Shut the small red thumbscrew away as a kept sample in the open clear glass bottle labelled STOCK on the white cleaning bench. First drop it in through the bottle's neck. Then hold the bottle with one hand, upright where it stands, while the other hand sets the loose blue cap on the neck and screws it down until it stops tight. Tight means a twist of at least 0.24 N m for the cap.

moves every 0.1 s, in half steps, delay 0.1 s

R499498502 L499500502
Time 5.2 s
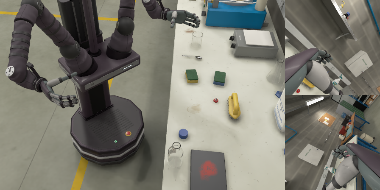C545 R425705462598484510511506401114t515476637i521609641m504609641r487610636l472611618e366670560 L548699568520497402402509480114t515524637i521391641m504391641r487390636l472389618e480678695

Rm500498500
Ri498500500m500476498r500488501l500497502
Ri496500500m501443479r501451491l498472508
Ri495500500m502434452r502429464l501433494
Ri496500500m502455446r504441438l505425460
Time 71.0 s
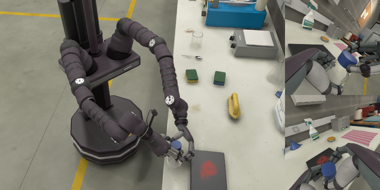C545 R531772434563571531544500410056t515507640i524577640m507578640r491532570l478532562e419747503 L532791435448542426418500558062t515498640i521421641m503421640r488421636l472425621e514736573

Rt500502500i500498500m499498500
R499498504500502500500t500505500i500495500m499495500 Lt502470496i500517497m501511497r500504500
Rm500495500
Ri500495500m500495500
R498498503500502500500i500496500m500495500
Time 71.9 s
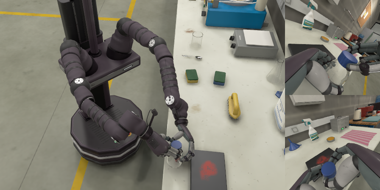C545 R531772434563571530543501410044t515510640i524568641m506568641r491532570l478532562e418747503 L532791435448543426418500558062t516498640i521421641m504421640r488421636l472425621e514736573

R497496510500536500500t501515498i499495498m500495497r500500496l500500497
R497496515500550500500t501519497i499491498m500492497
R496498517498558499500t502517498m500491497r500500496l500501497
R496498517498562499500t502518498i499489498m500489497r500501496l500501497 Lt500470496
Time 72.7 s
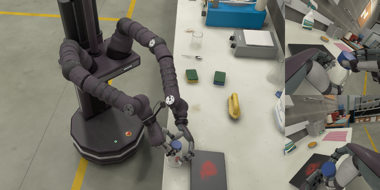C545 R530772435570571492488501401040t514513640i524568641m507568640r491533562l478533556e413722507 L532791435448542426418500558062t515497640i521421641m504420640r488421636l472425621e514736573

R504498512499574502500r500501497l500501497
R504498512499560502500
R501498508499544502500t505518497r500501498l499501498
R500498507499528502500
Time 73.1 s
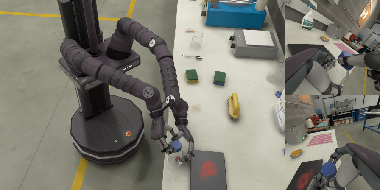C545 R530772435563571468454501411040t512513639i524568641m506568641r491535559l478535552e425715514 L532791435447542426419500558062t515497640i522421641m504420641r488421637l472425621e514736573

R499498504499520502500t507517498i498489496r500502499l500501500
R499498504499518502500 L499498504
R499498504499518502500
hold
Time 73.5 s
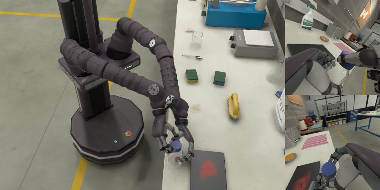C545 R530772436558571461444500417040t512513639i524568641m506568641r491537558l477536552e430716516 L532791435447542427419500559062t515497640i522421641m504420641r488421637l472425621e515736573

Rt508518498
R499498502
R499498502498504499500
hold
hold
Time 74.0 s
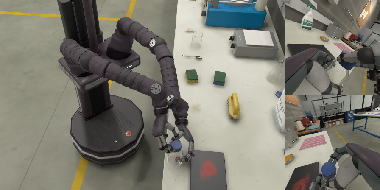C545 R530772436557571459441500419040t513513639i524568641m506567641r491537558l477536552e432717517 L532791435447542427419500559062t515497640i522421641m504420641r488420637l472425621e515736573

Rt509518498
Rt505511499i499493498m500494498 L500498503t501482499i499511498m500507498r500503499
Rt501502500i500499500m500499500 Lt500497500i500502500m500501500r500501500
Rt500498500i500502500m500502500 Lt500502500i500498500m500498500r500498500l500498500
Rt500497500i500504500m500504500 L499498504t500504500i500496500m500496500r500496500l500496500
Rt501493500i500509499m500510499r500499502l500499502 Lt500507499i500492499m500493499r500492500l500488500
Rt502483500i500520499m500520499r500498506l500498505 Lt500519499i500481499m500482500r500483500l500475500
